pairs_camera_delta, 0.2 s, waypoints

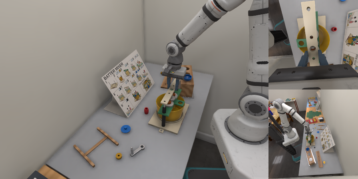R 206 -13 909, 7 80 60, -88 -24 42, 31. Base. Camera 741, -7 -80 -60

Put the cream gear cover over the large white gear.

position x=+1 y=+5 z=+4 grip=-31
